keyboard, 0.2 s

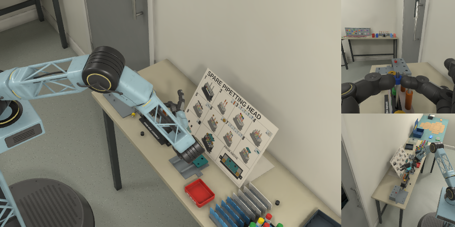R -39 1323 1306, -42 8 90, 91 3 42, 7, tips 0 -17 157, 30 95 176, 0 14 159, -30 96 176. Base. Camera 1509, 0 72 69, 100 0 0

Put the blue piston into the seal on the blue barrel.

> f4 x7
